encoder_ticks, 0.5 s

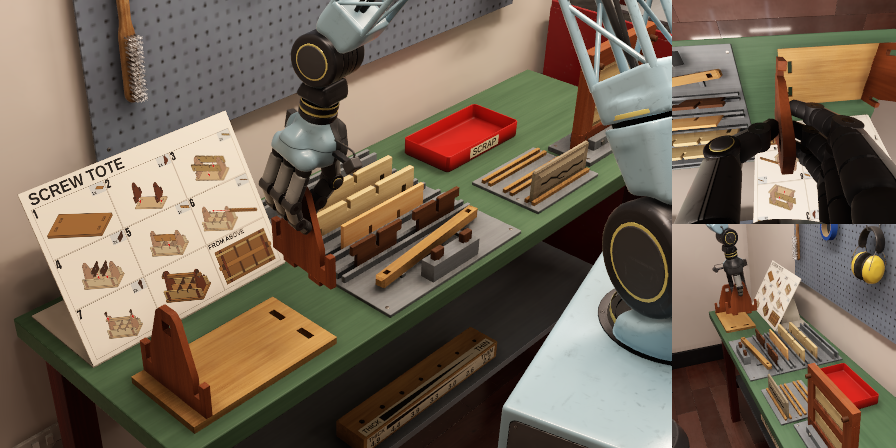R joints 33 32 21 115 -14 26 -73, 667 -153 200, 17 4 -99, 35 93 9, 6, tips 0 -17 175, 30 12 178, 0 12 178, -30 13 178. Torso joints 601. Camera -74 1000 1043, 43 -73 -54, -86 -50 0
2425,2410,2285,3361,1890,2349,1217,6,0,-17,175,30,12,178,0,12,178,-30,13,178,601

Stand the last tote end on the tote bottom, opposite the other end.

2391,2450,2285,3373,1856,2310,1202,0,0,6,164,30,-1,173,0,-2,172,-30,-1,172,602
